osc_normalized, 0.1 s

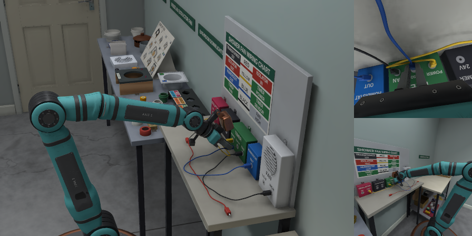R 614 86 50, 75 7 -66, -9 100 0, 14. Camera 137 -1502 1019, 14 88 -46, 99 -16 0

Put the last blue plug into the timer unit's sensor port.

[0.027, -0.001, 0.001, 0.000, 0.000, 0.000, 1.00]
